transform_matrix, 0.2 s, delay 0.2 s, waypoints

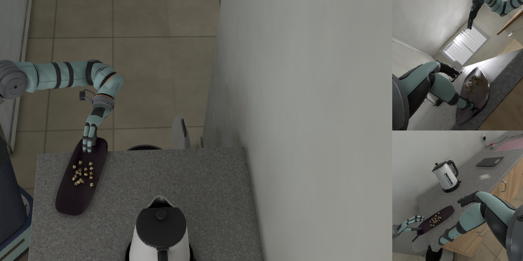R 458 -79 1111, 6 90 -43, 95 -18 -25, 81, tips 13 -10 103, 18 89 104, 3 90 105. L 525 231 953, 35 -56 -75, -39 65 -66, 72, tips 13 3 104, 18 -82 105, 3 -82 105. Camera 1292 -363 2316, -34 50 -80, 77 64 7
right matrix: 0.301 0.952 0.060 0.458 0.390 -0.180 0.903 -0.079 0.870 -0.248 -0.425 1.111; gripper: 0.081; thumb: 0.013 -0.010 0.103; index: 0.018 0.089 0.104; middle: 0.003 0.090 0.105
left matrix: -0.855 -0.387 0.347 0.525 -0.519 0.646 -0.560 0.231 -0.007 -0.658 -0.753 0.953; gripper: 0.072; thumb: 0.013 0.003 0.104; index: 0.018 -0.082 0.105; middle: 0.003 -0.082 0.105

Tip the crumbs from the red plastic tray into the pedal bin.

right matrix: 0.298 0.953 0.060 0.458 0.390 -0.178 0.903 -0.080 0.871 -0.246 -0.425 1.110
left matrix: -0.855 -0.386 0.347 0.525 -0.519 0.645 -0.561 0.231 -0.008 -0.660 -0.751 0.955; gripper: 0.068; thumb: 0.012 0.000 0.104; index: 0.018 -0.078 0.105; middle: 0.003 -0.079 0.105
